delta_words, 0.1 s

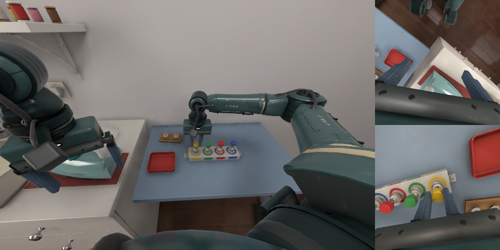R 38 409 398, 0 100 0, -100 0 -1, 25. L -215 248 154, 0 100 0, -88 0 -48, 110. Base. Camera 494, 0 61 80, 100 0 0

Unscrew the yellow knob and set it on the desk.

R away 1 ccw 28 tipright 1 close 10 L right 0 B500500500
